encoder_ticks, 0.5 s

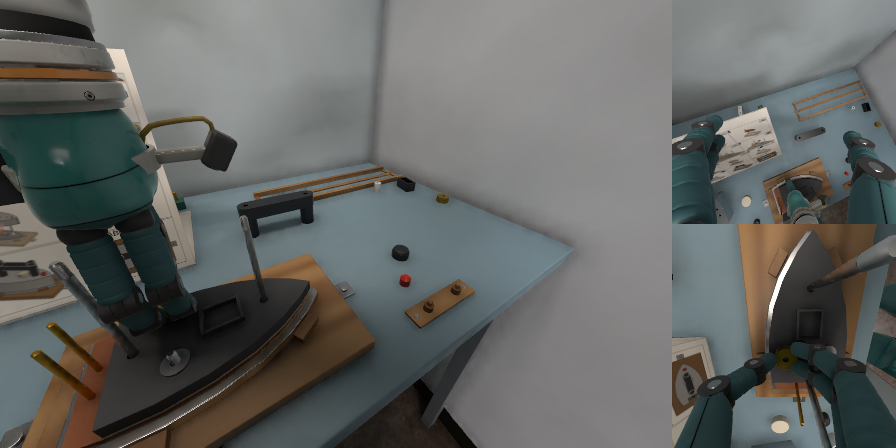R joints 136 6 -122 91 -44 41 54, 353 117 68, 0 0 -100, -91 -42 0, 15, tips 0 -17 145, 12 15 147, -12 16 147. L joints 116 69 -68 99 -88 89 -32, 538 182 403, 50 -6 -86, -1 -100 6, 126, tips 0 75 145, 12 -74 147, -12 -74 147. Torso joints 473. Base. Head -8 32. Camera 196 -12 226, 84 -12 -53, -14 -99 0
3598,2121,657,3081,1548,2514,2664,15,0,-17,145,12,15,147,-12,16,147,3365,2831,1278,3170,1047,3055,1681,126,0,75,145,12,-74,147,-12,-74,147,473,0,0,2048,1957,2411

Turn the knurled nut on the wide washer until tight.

3571,2137,690,3078,1492,2544,2514,18,0,-19,145,12,18,147,-12,18,147,3364,2830,1277,3170,1047,3055,1681,126,0,75,145,12,-74,147,-12,-74,147,473,0,0,2048,1956,2410
